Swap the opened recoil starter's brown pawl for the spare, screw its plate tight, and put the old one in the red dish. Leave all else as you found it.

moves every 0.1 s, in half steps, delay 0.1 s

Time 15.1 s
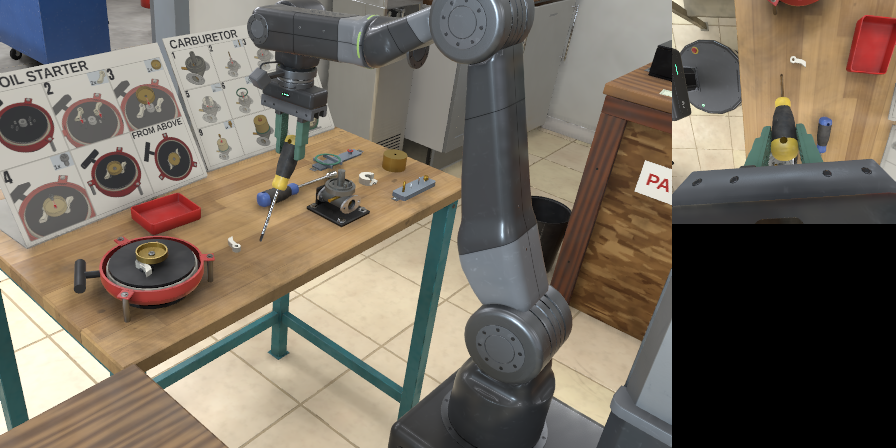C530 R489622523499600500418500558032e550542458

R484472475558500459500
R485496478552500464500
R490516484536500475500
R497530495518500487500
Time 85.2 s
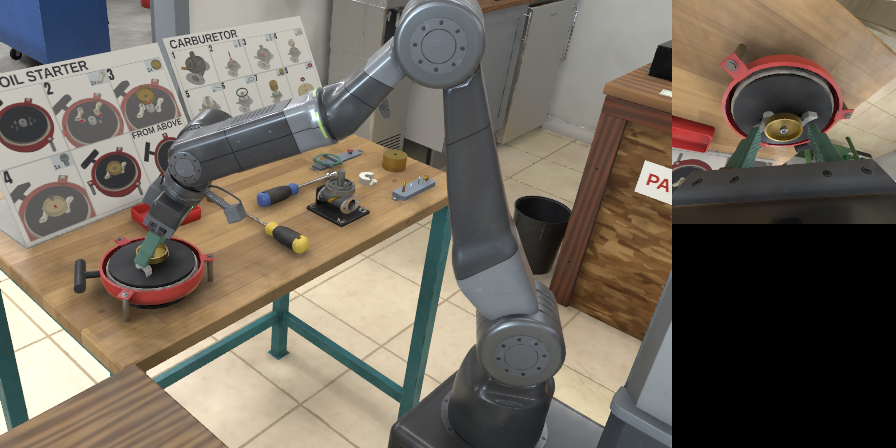C530 R437648474456589507484500401062e536545442

hold
R502484501
R505470504
R523466513500506500500
R547472527500514497488
R570484543500520497500
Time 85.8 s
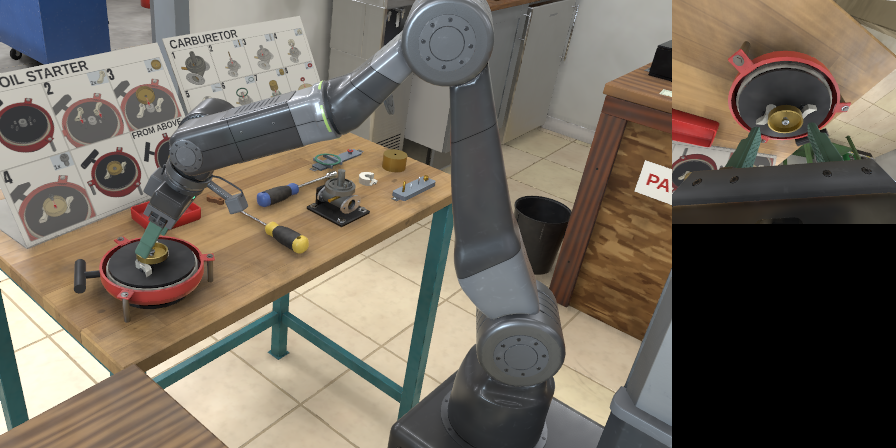C530 R439644476456589508483500402062e539544442

R584500555498524496500
R591510560498528496500
R591516560500528497500
R592518558501528498500
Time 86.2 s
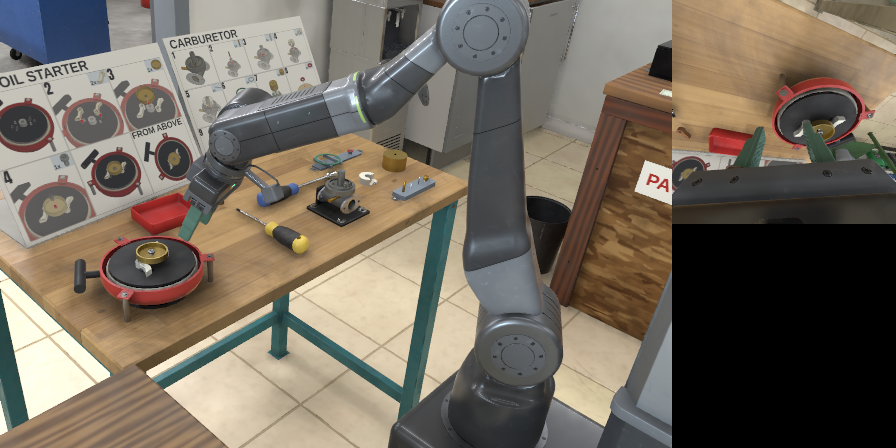C530 R455643487460591514466499406050e549541443

R592520558500528500500
R590520557500526500500
R589520558501526498500
R587520557501526498500
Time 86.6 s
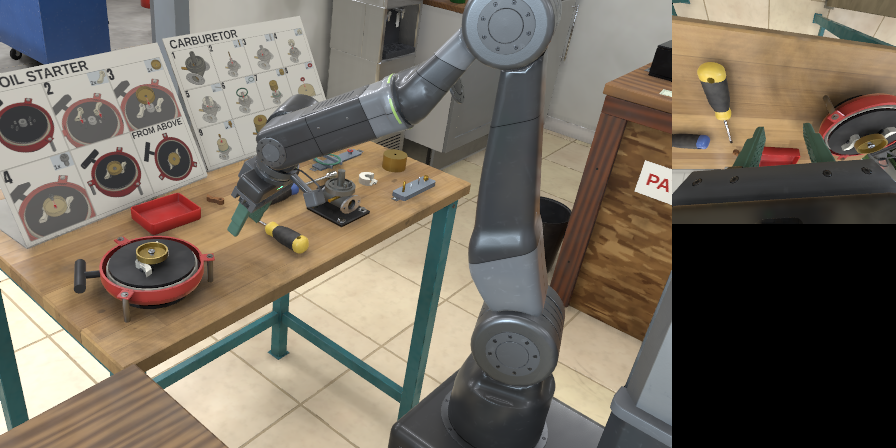C530 R475647499464591521448499415050e556539444

R583518553501526498500
R567514544502522501500
R549510532502516501500
R526506516
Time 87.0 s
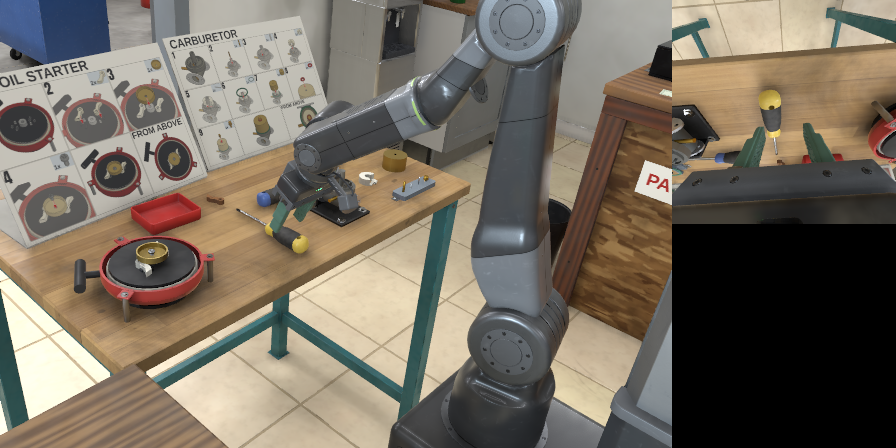C530 R492651510468591527433499425050e561538445

R509502505501502498500
hold
hold
hold
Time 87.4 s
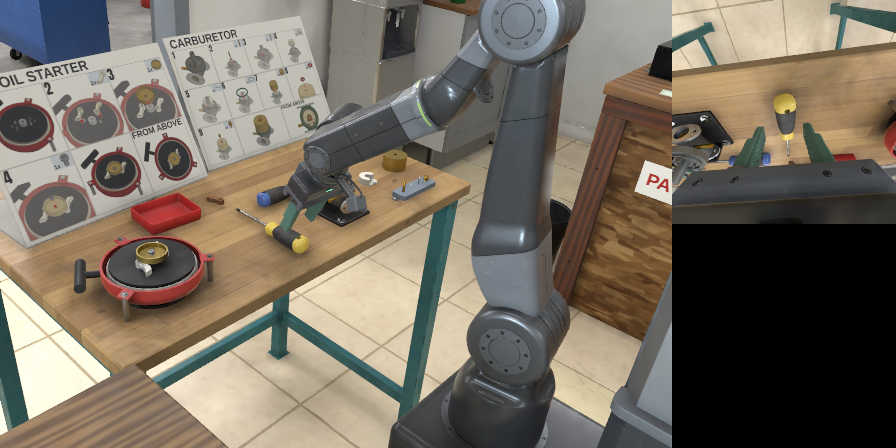C530 R495652512469591529431500428050e561538446

hold
R498500499
hold
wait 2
R498516499500502500497
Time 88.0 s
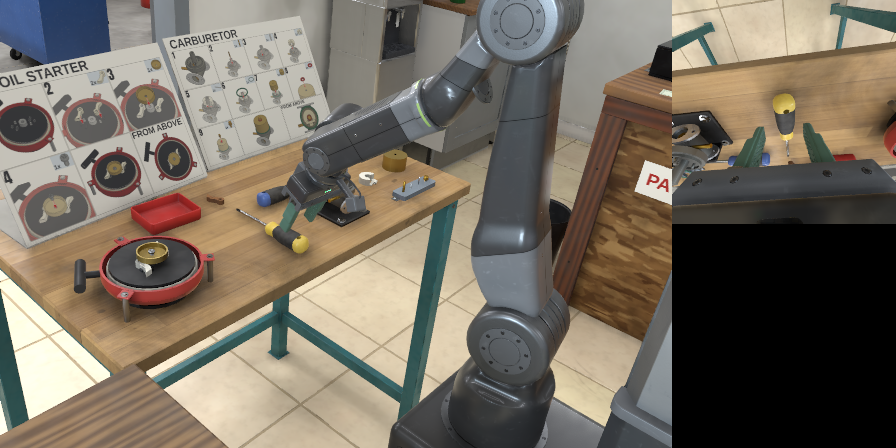C530 R495652512469591529431500428050e561538446

R496532499500504500496
R494540501
R496538502
R496534502
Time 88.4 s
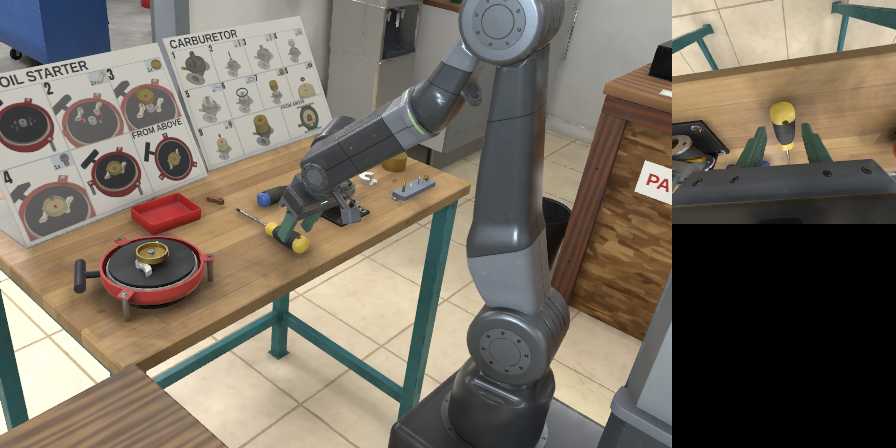C530 R494659512470591530430500429046e557539448

R498528503
R499516502
R500504500500500500497
R501498498500500500497
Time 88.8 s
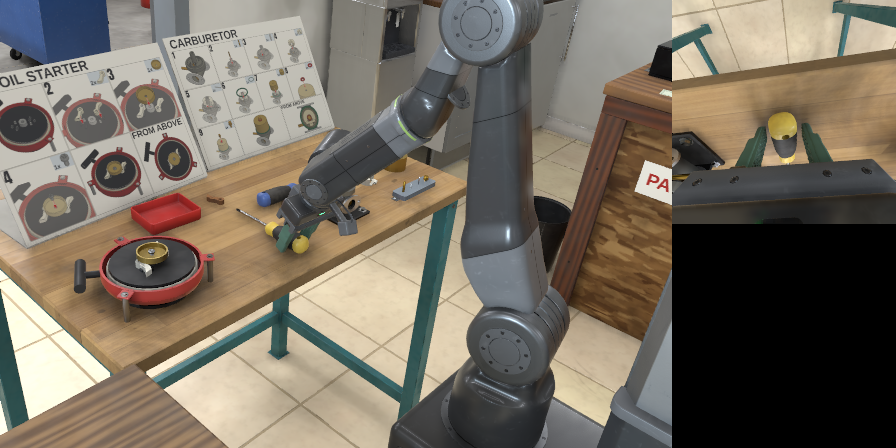C530 R493664513470591530430500429046e551541452

hold
R501500498500500500497
hold
R500500500500500500497
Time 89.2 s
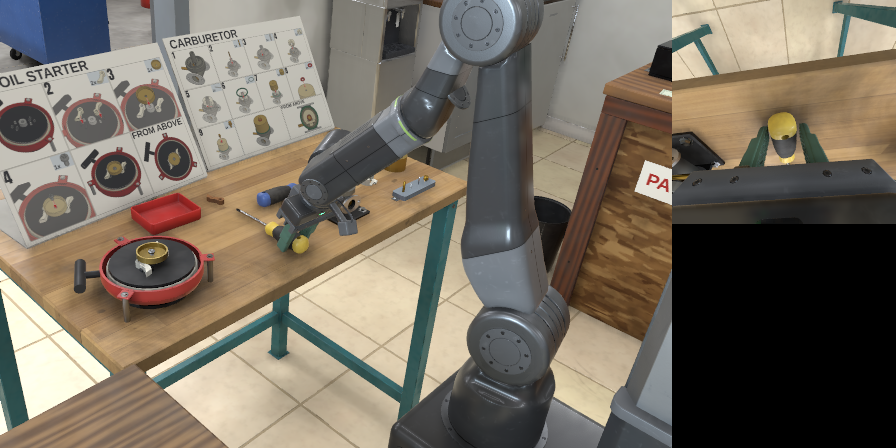C530 R493664513470591530430500429040e551541452

R502498501
R503498500500500500497
hold
R501500498500500500497
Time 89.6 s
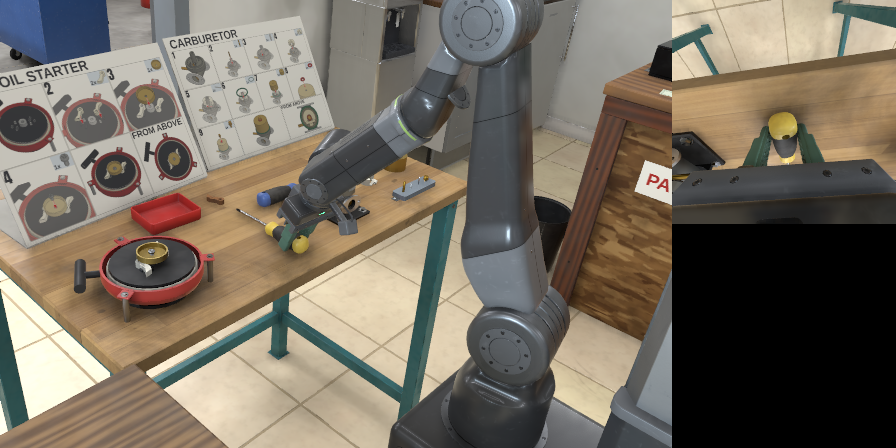C530 R493664513470591530430500429034e551541452

R500500500
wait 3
R500484500
R500468500501498498500
R499450502507490485500
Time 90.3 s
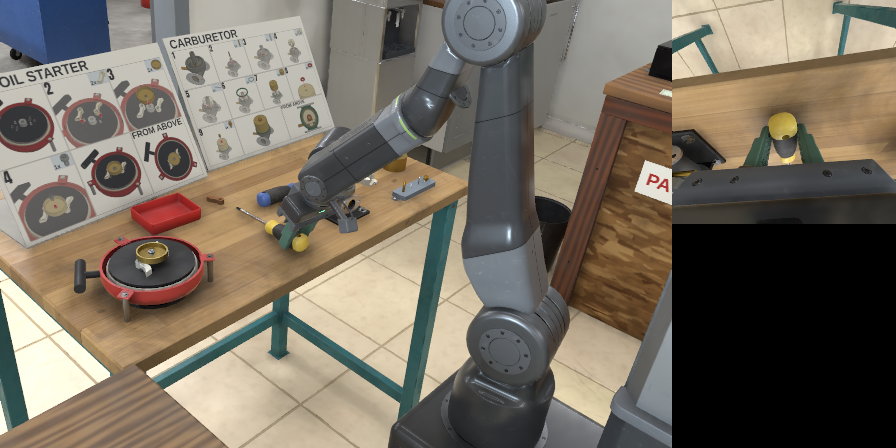C530 R493662513470591530430500429033e552541451

R498438503513480467500
R494432508518468448500
R493434509518460435500
R491436511516456426500
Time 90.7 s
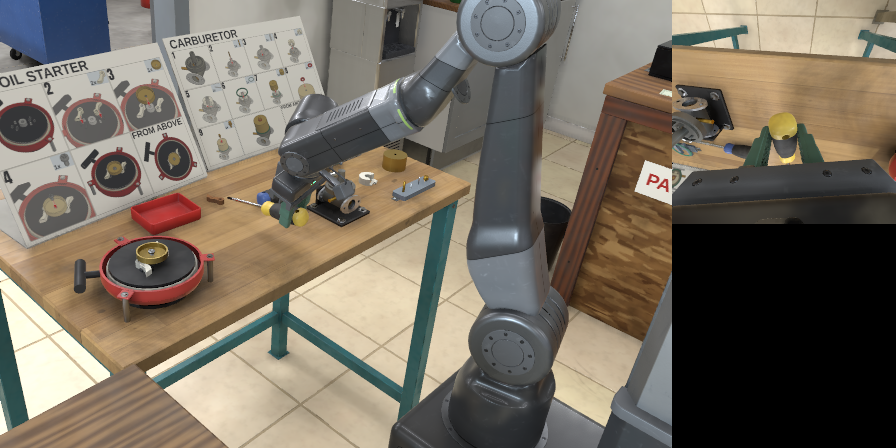C530 R492649514491593535447526419033e555539447

R491438511513456423500
R491438511507456421500
R491440511501458419500
R491440511495460417500
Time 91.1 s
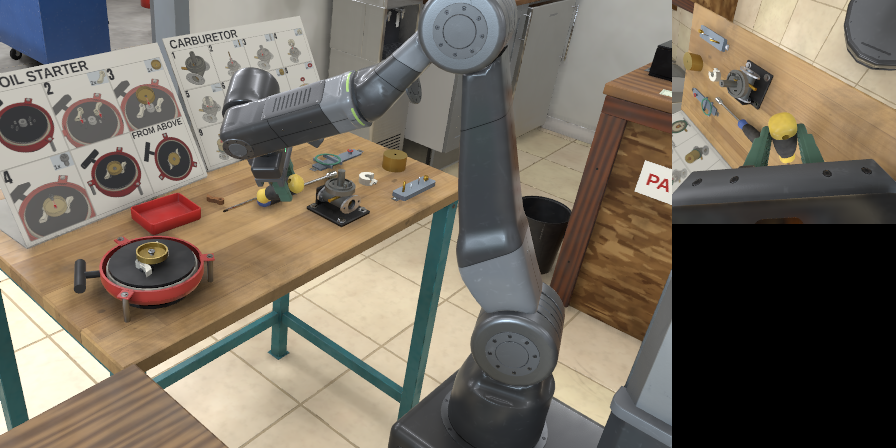C530 R490635516529584545498548412033e544542448

R490442510489464417500
R491446508485468419500
R489452507484472421500
R491466508483478428500
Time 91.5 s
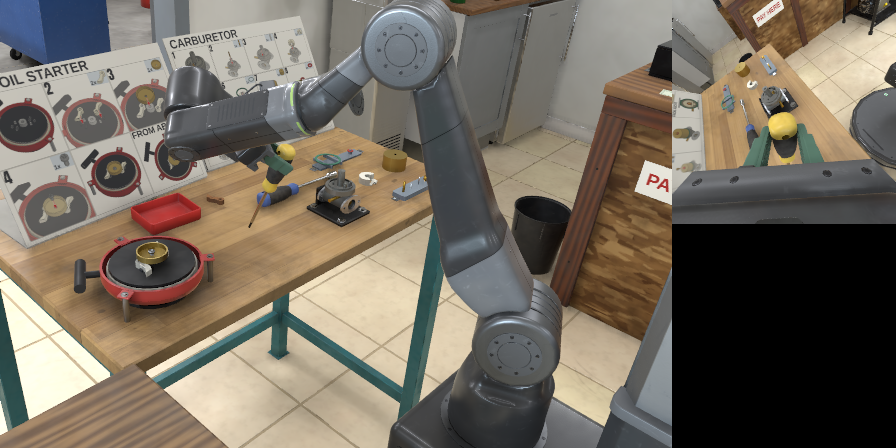C530 R488623518561561550544526414033e528550451

R493486505485486442500
R498510503489492466500
R500528500
R501526498491500511500
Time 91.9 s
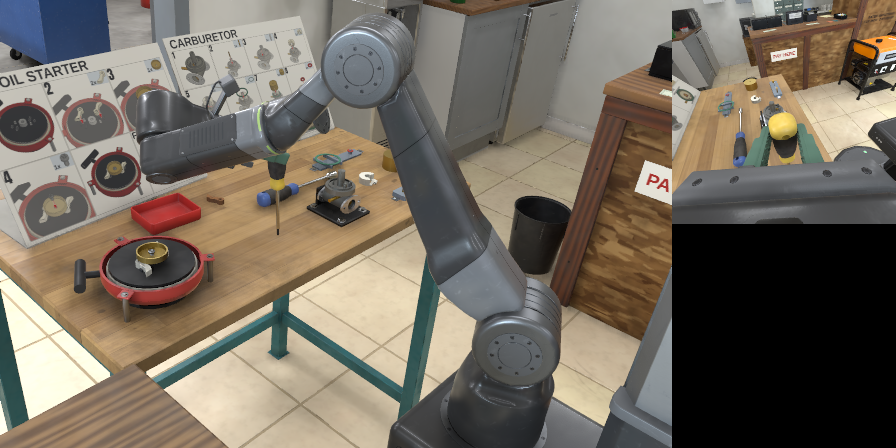C530 R486622519575542552557500418033e517557454

R498516499482500526500
R500516500475500534500
R498516499474500536500
R498516499476500537500
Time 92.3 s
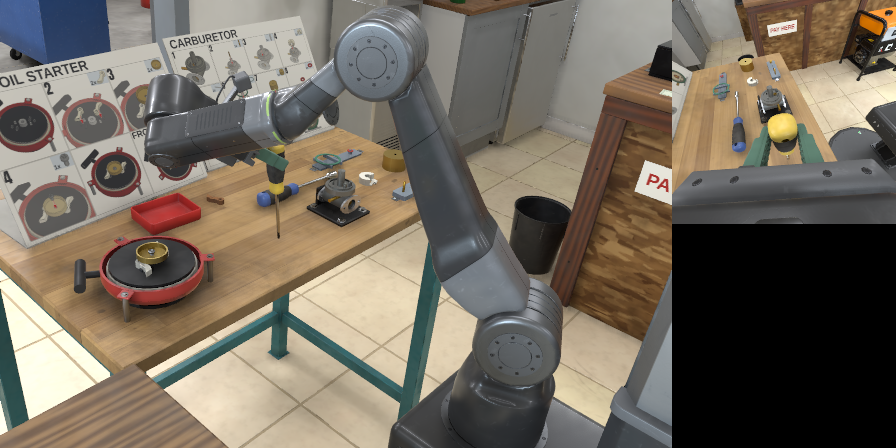C530 R485625518566560546557500418034e520555454

R497514498476500537500
R497514498474500536500
R497512498474500536500
R497510498476502537497
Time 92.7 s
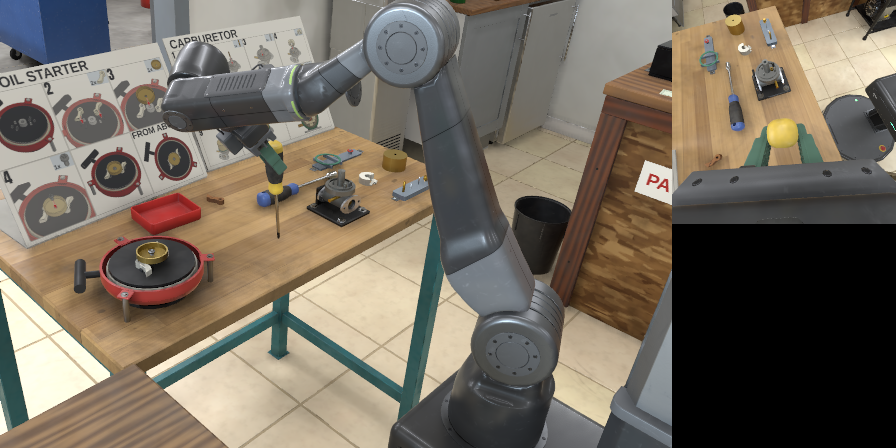C530 R484627518548581533557500418032e529550454

R498508496476502537496
R497508495476500537500
R498506496477500535508
R497506498477500532500
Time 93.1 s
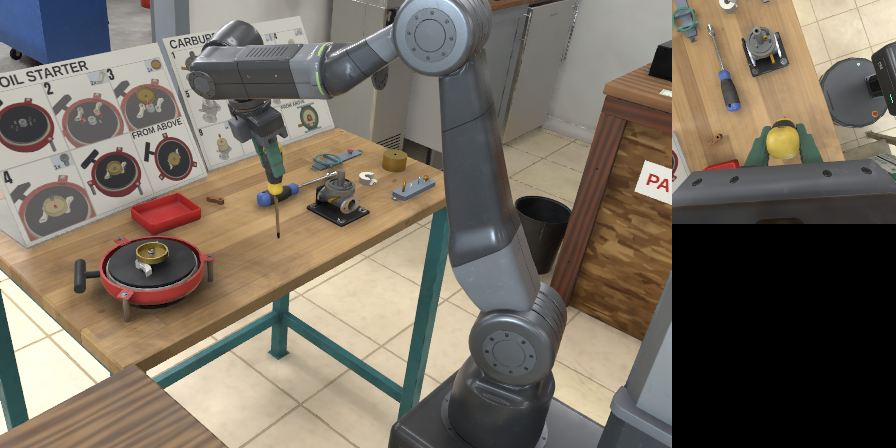C530 R483629517525595517557500418032e538546454

R497506498479500529500
R497508498488500518500
R500506497
R500506497499500502500
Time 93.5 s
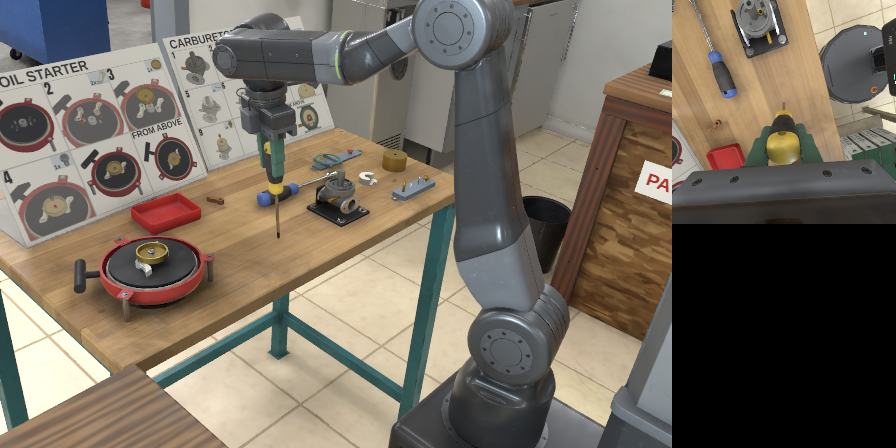C530 R482629517509599506557500418032e544544455

hold
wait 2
R503496500500500500490
R500484497500498500500
R490466487497484500500
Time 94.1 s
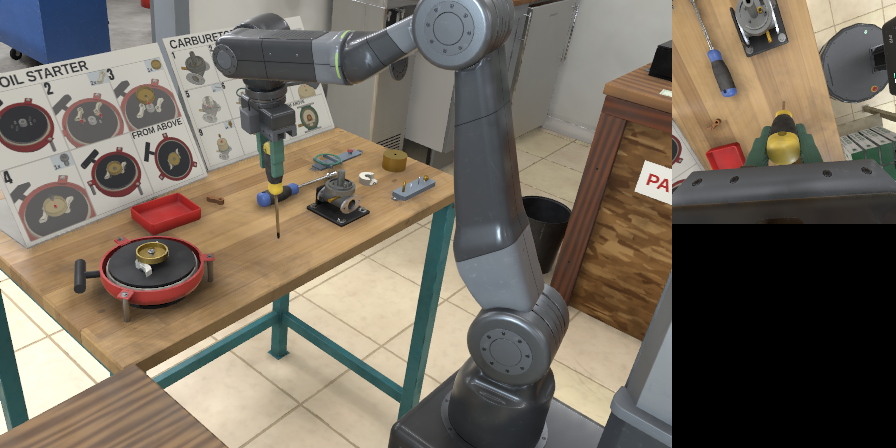C530 R482629517508599506557500418032e544544455

R477454474497466500500
R461450459496444499500
R447452445493426499500
R436456433492414501500
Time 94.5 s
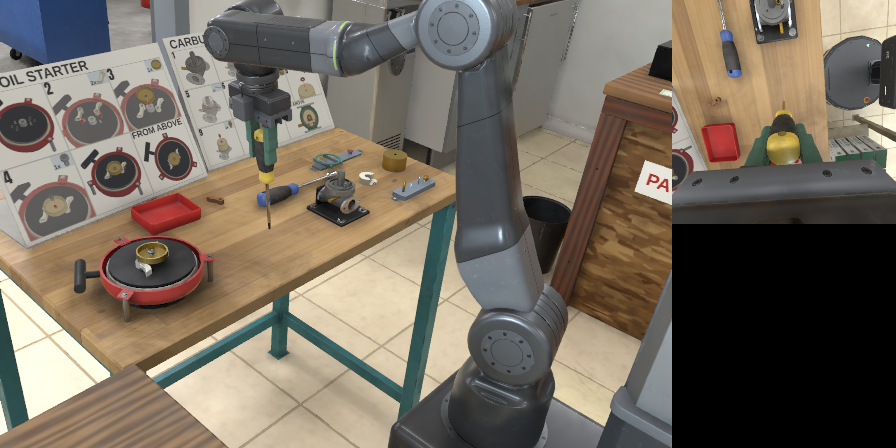C530 R477620512507600505575498434032e544543453

R431460429492408501500
R429462428492404501500
R431466427492402501500
R431466427493402502500
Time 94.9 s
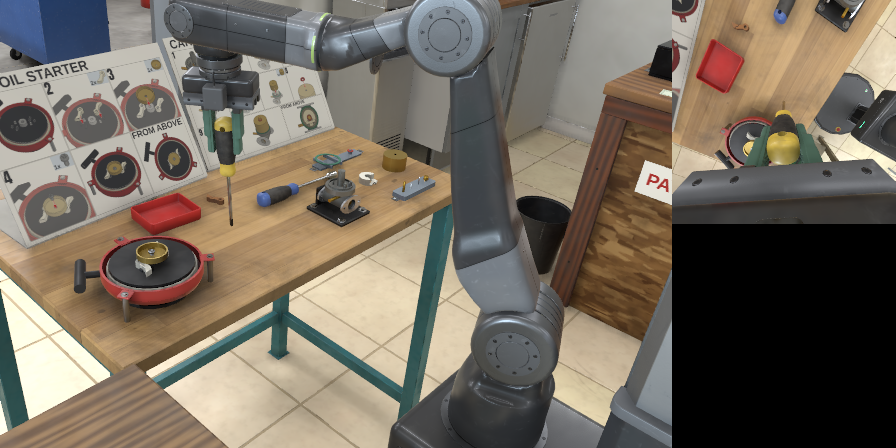C530 R462612497505600503600496495032e540544449

R431466427495402503500
R433466431495406503500
R439468436495412503500
R453474450498430503500
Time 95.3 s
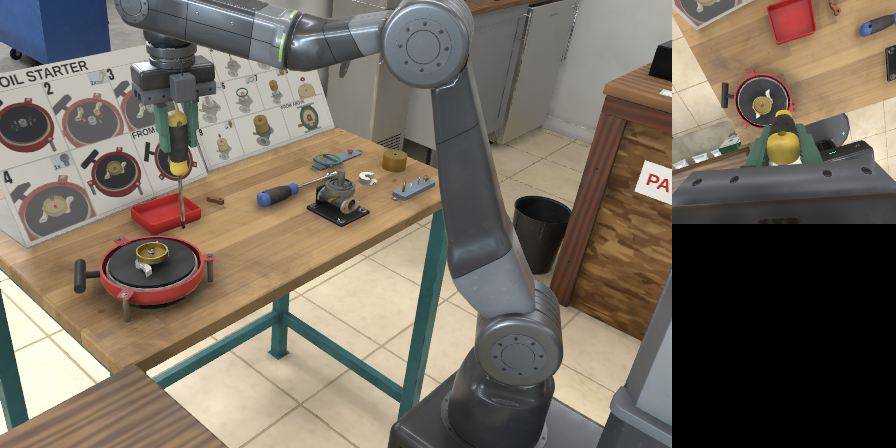C530 R447605482502600501578498563032e532547445

R469482465498452503500
R487490482499476502500
R497496495
hold
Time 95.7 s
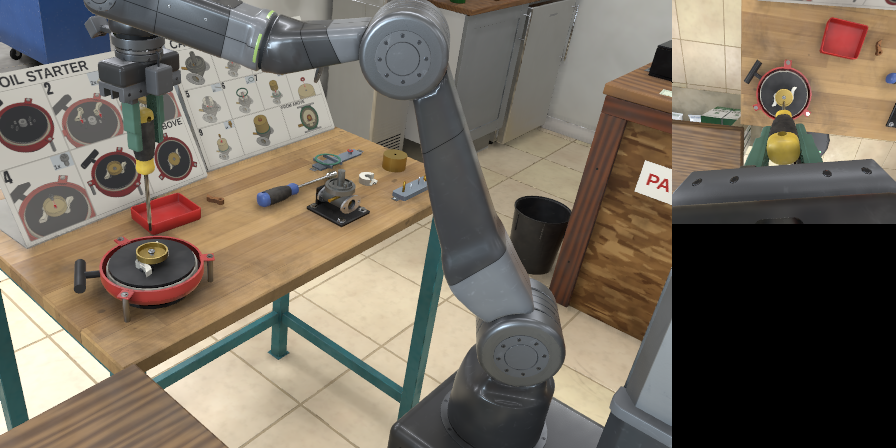C530 R439601473500600500549500587032e526550443

hold
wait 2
R507496501
hold
hold
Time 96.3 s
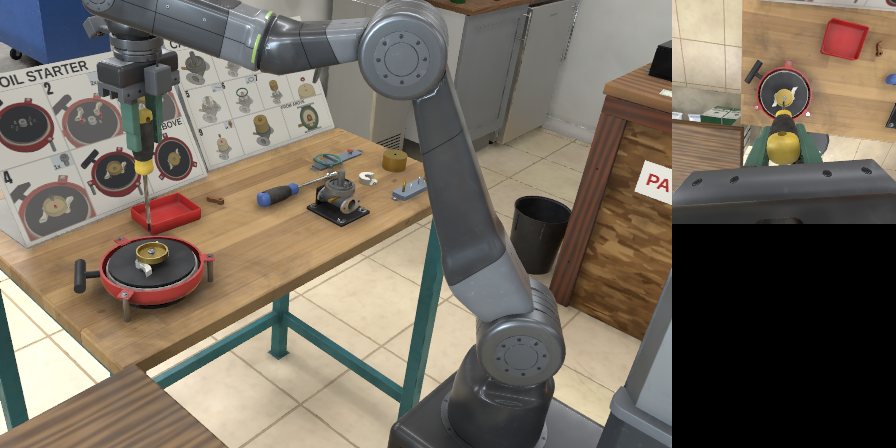C530 R439601473500600500549500587032e526550443

R504498501
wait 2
R503516500
R502534501
R502534501
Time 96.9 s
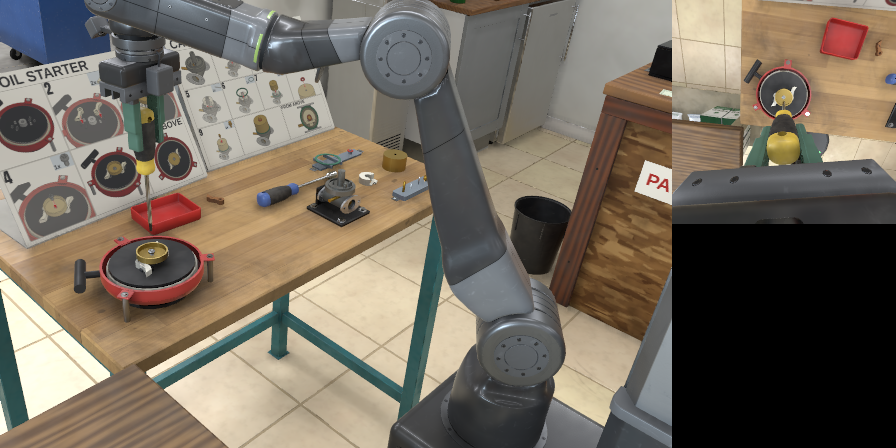C530 R439602474500600500549500587032e527549443

R503524500
R503518500
R504514501
R504514501
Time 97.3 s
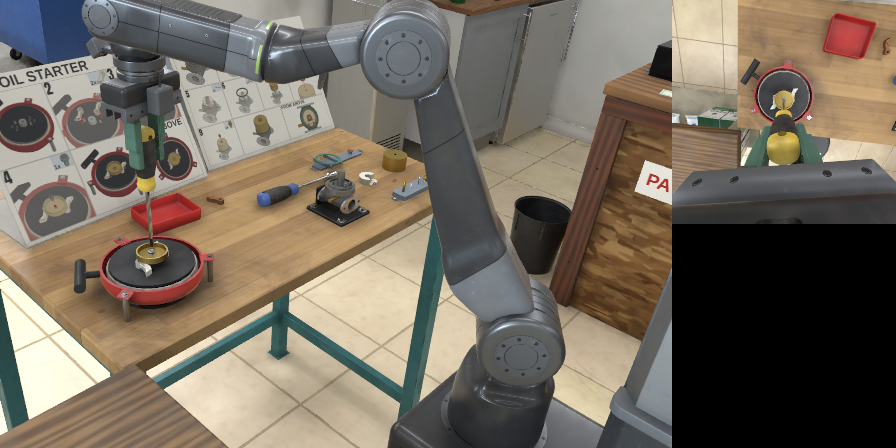C530 R439609474500600500549500587032e527550443

R503514500499508502500
R501508498499548502500
R500506497500590500500
R498506496500610500500
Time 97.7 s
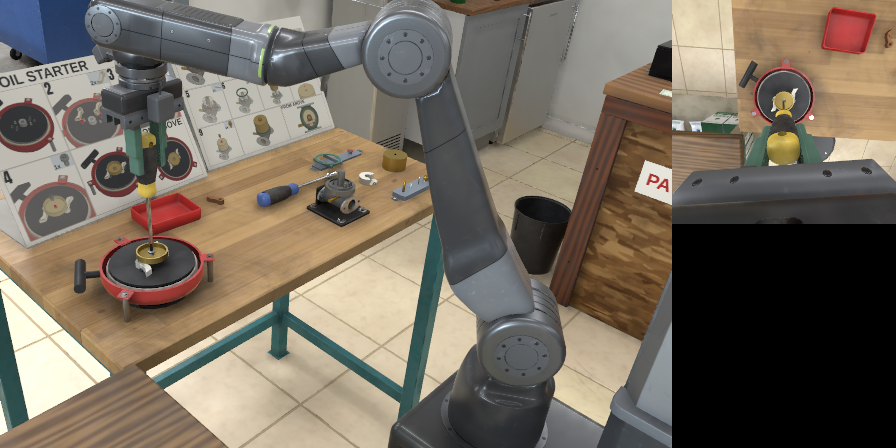C530 R439611474499600500561501579032e527549443

R497504498500616500500
R497504498500618500500
R497504500500616500500
R497504500500616500500
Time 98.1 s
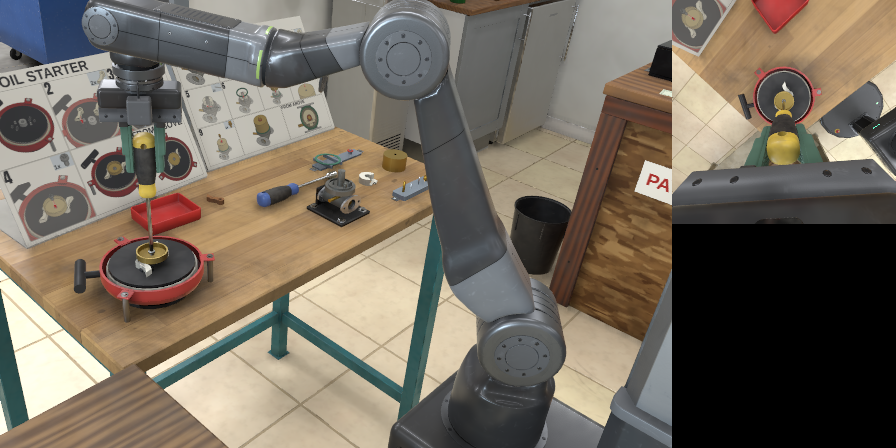C530 R438611473500600500600500508032e526550443

R498504503500618500500
R498504503500618500500
R499504504500616500500
R499504504500616500500
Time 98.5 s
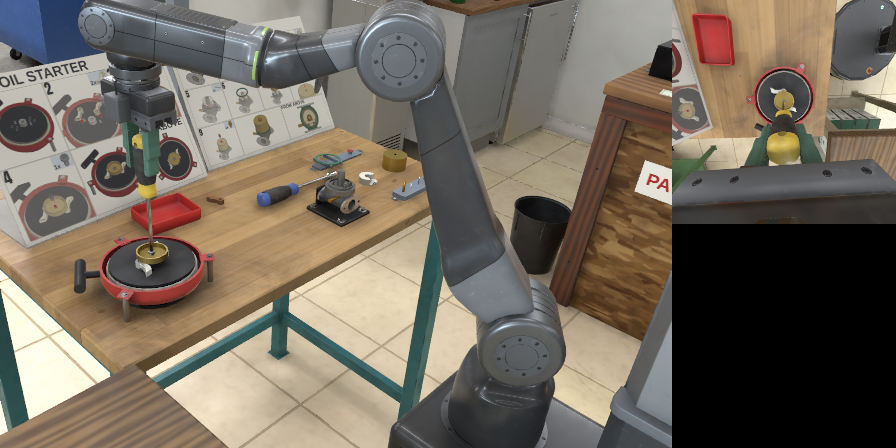C530 R437611473500600500571500430032e525550443

R501504506500616500500
R501504506500618500500
R503504505500618500500
R503504505500616500500
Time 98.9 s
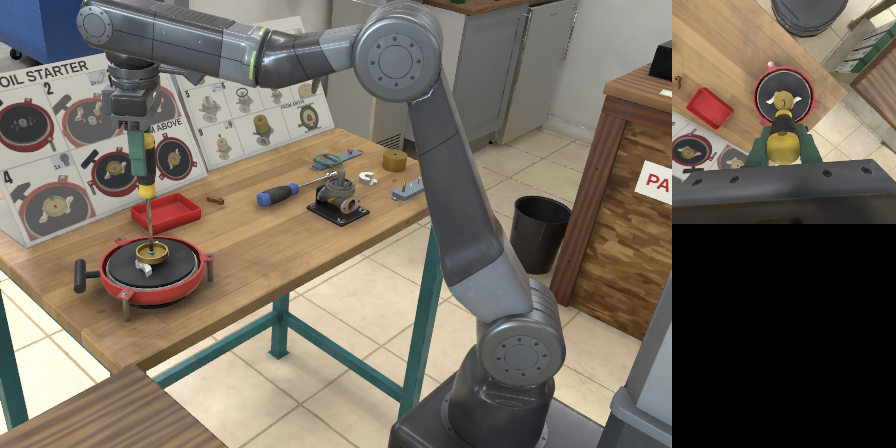C530 R437611474500600500494500400032e524551444

R505504504500616500500
R505504504500616500500
R506504502500618500500
R507504503500618500500
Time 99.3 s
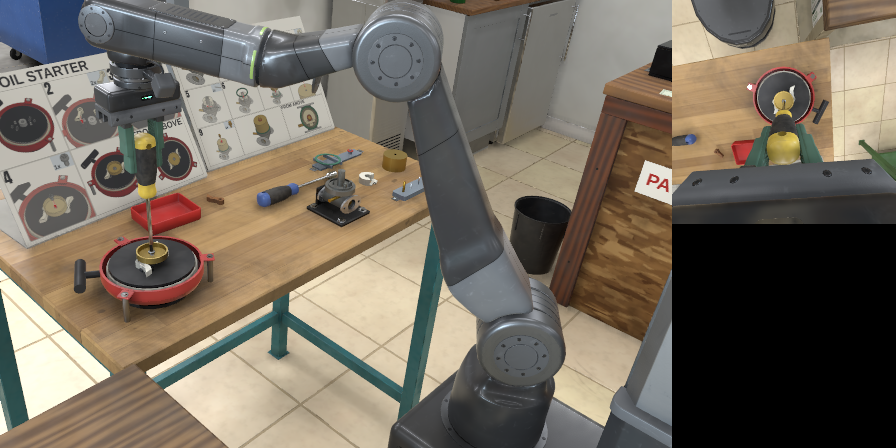C530 R437611475500600500421500439032e525551444

R507504501500616500500
R507504501500616500500
R507504498500610500500
R506504499500570500500
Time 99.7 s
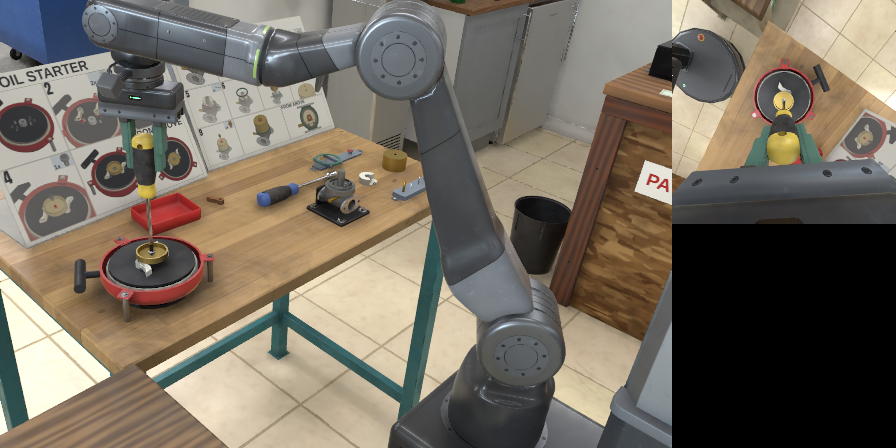C530 R438611476500600500402500520032e526550444

R503504500500526500500
hold
hold
R503498500
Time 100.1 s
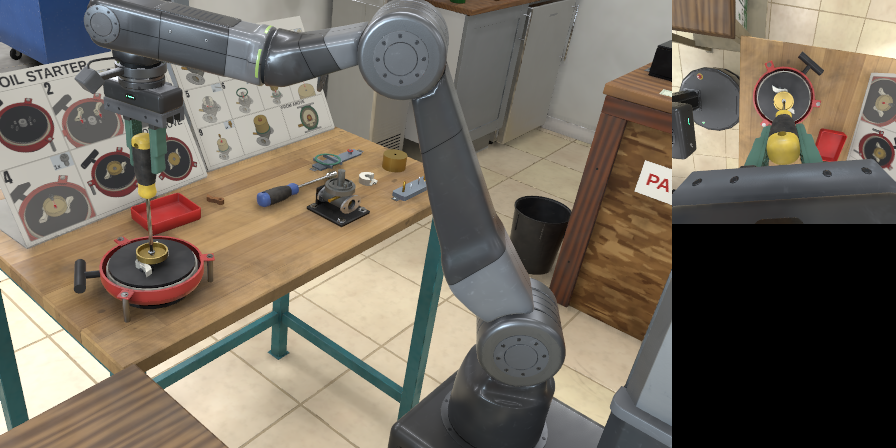C530 R439611475500600500413500549032e526550444

R503492500502492501500
R500490500502452501500
R499492502502410501500
R500496500500390500500
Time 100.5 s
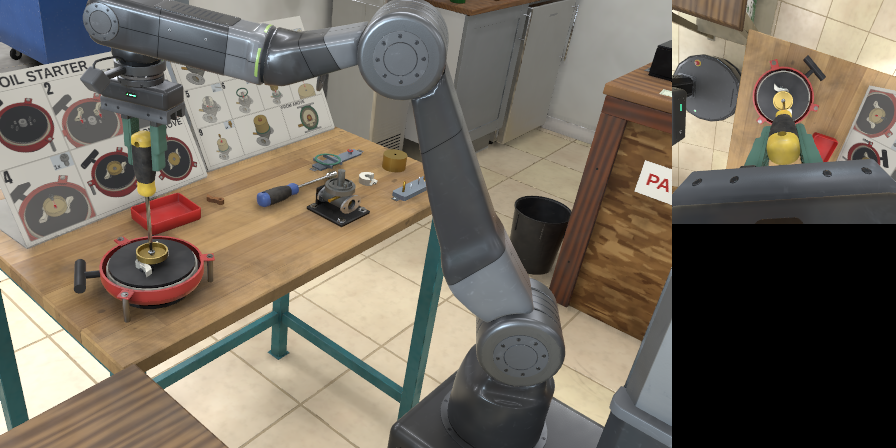C530 R438610476499600500404499527032e526550444

R498498499500386500500
R498498499500384500500
R498498496500384500500
R499496494500384500500
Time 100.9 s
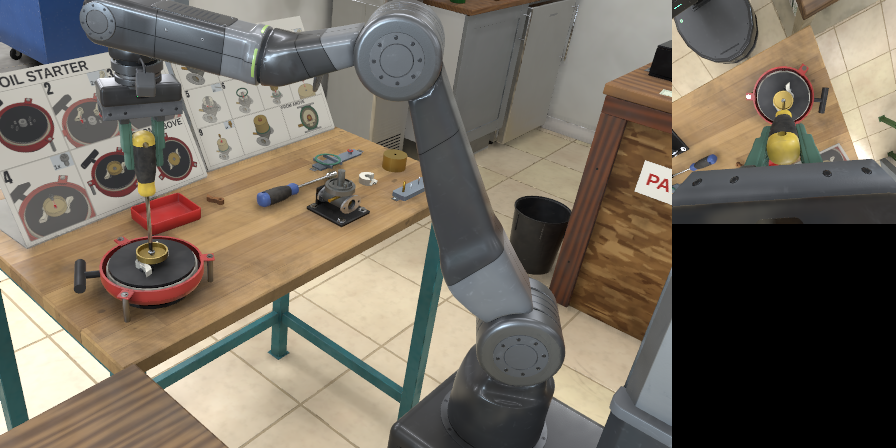C530 R437610475500600500416500446032e525551444

R501496496500384500500
R502498497500386500500
R502500497500386500500
R502498494502384501500
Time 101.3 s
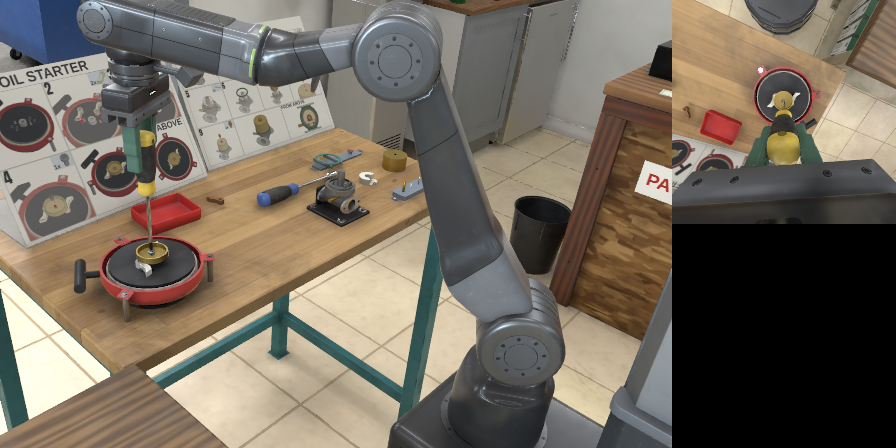C530 R437610474500600500486500401032e525551444

R504498495502384501500
R507498495500384500500
R507498495500384500500
R508496496500384500500
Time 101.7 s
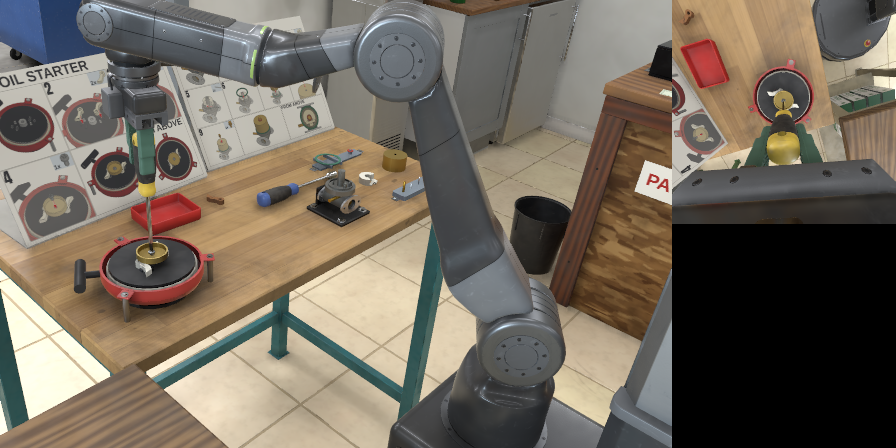C530 R437610473500600500566500425032e525551443

R510496498502384501500
R508498499502386501500
R508498499500386500500
R507498501500384500500
